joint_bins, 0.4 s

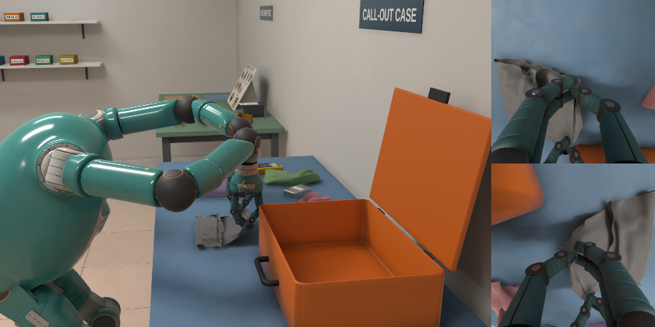R joints 101 65 -55 97 -89 98 70, 547 -195 853, 0 5 -100, -97 25 1, 0, tips 0 -5 146, 12 6 147, -12 7 147. L joints 130 30 -86 71 -77 85 70, 549 -56 851, 0 0 -100, 100 1 0, 0, tips 0 4 146, 12 -5 147, -12 -5 147. Torso joints 342. Base. Camera 346 -1591 1419, 13 95 -27, 99 -14 -1

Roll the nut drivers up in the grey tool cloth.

125 141 137 148 134 124 126 0 128 128 128 128 128 128 128 128 128 135 137 129 152 125 127 145 0 128 128 128 128 128 128 128 128 128 128 128 128 128
